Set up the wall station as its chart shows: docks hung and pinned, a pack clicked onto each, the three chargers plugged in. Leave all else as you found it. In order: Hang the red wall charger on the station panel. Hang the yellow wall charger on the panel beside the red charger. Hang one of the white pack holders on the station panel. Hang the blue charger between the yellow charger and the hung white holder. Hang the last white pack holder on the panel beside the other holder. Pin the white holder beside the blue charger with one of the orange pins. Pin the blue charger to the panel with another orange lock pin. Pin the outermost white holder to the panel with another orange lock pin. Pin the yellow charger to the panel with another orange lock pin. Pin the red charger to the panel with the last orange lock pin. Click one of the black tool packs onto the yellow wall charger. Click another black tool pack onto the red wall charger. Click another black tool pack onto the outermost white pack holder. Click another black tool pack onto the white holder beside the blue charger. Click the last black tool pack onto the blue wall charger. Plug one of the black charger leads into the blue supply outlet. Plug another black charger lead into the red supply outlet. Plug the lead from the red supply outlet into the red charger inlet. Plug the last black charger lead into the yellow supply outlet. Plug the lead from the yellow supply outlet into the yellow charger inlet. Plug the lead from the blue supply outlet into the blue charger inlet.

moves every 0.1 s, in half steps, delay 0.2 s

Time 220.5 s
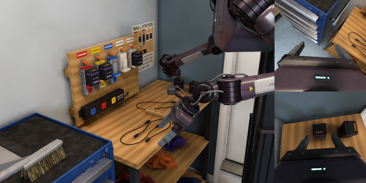C521 R562655697541574553579501439078e608580622 L516622459436576506508499600110e644570466

R520540528500498500500
R518534524
R515528521
R513520516
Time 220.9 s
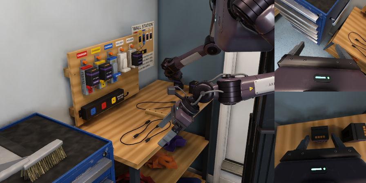C521 R565663702540574553580500439078e603580622 L516622459436576506508499600110e644570466

R508514511
hold
hold
R501504501
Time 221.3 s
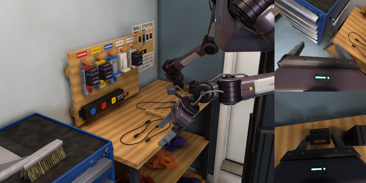C521 R567666705540574553580500439078e600580622 L516622459436576506508499600110e644570466

R503504503497500500460
R503504503497500500460
R501504501500500500460
hold
R501504501500500500460
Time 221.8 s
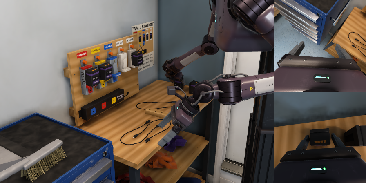C521 R567666705540575553580500439078e600580623 L516622459436576506508499600110e644570466

R503504503500500500490
R503504503500500500490
R503504503500500500490
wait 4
R501486504
R500466500500498500500e525498506
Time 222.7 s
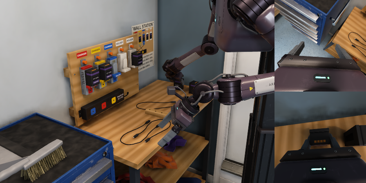C521 R567666705540575553579500439056e600580622 L516622459436576506508499600110e644570466

R490448487500490500500e548496506
R479436470500482500500
R465428456500474500500
R455428446500468500500
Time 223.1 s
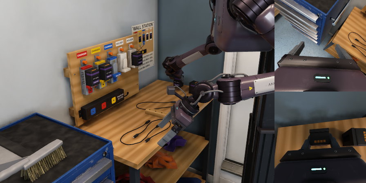C521 R566659704539575554582500442056e608580623 L516622459436576506508499600110e644570466

R452432440500466500500
R452432440500464500500
R452432440499464499500
R452432440499464499500
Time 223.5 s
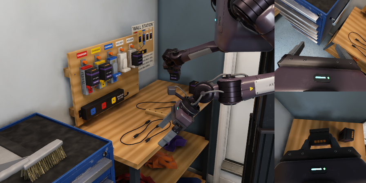C521 R557642692525574562593500462056e623577623 L516622459436576506508499600110e644570466

R451432439499464501500
R451430439499464501500
R451430439500464500500
R451430439500464500500
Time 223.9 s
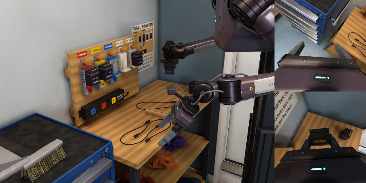C521 R546626678508574566599500489056e631571627 L516622459436576506508499600110e644570466

R452430438497464500500
R451430439499464501500
R452430438499464501500
R452430438499464501500
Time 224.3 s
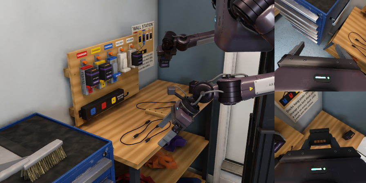C521 R535610664490574566599500516056e633565632 L516622459436576506508499600110e644570466

R451430439499464501500
R448434439499464501500e434526507
R442446447499464501500e422538495
R434458456499464501500e407542491
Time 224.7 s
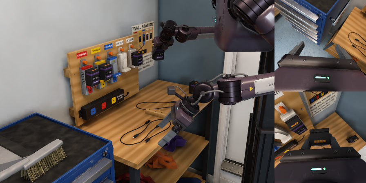C521 R524594650472574561591500542056e631566633 L516622459436576506508499600110e644570466

R422476464499466501500e395542483
R412490471499468501500e390538477
R407502483499470501500
R408510490499470501500
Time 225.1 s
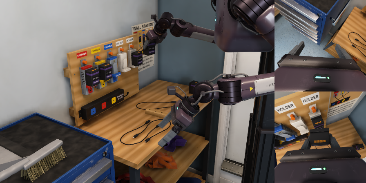C521 R509585639458574552577499563056e620577624 L516622459436576506508499600110e644571466

R422512493499476501500
R439510493499482504500
R460506497500486503500
R480504500499492501500
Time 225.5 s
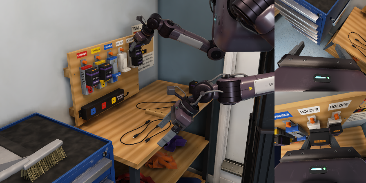C521 R490587636449575542563499578056e604585612 L516622459436576506508499600110e644570466

R493502501
R499500501499498501500
hold
hold
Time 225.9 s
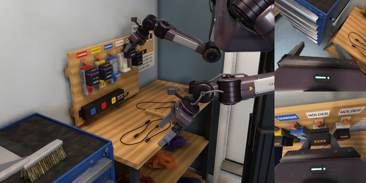C521 R483588635446574539558500582056e599586608 L516622459436576506508499600110e644570466

hold
hold
R503498500
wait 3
R497500506
R490500510
R483504514
